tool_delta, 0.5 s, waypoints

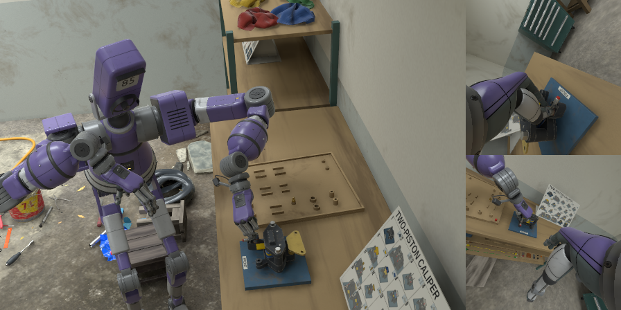R -344 925 1170, 1 100 0, 95 -1 -32, 96, tips 15 -12 123, 21 106 124, 4 106 125, -13 107 122. L -19 1104 1214, 39 92 -10, 16 4 99, 0, tips 20 -38 122, 16 -57 124, 7 -44 67, -10 -41 59. Base. Camera 2014, -4 55 83, 100 7 0

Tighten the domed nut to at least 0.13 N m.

R500501500500500500500 L496502502528503564500t497478490i505525487m500500497r500499497 B500500500
